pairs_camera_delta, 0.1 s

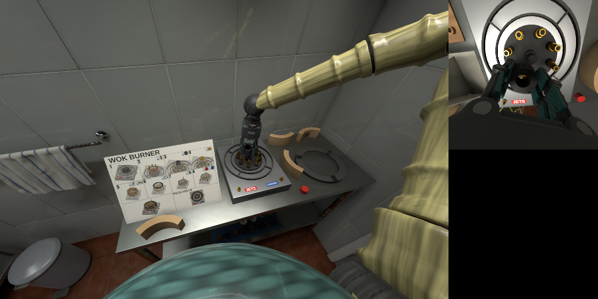R 118 -5 743, -1 73 69, 99 10 -9, 44. Base. Camera 679, 0 -72 -69

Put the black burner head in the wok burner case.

position x=+16 y=-7 z=+21 rotation rx=+0.5 ry=+0.3 rz=-0.2 grip=-10 | base forward=+0 left=+0 turn_left=+0.0
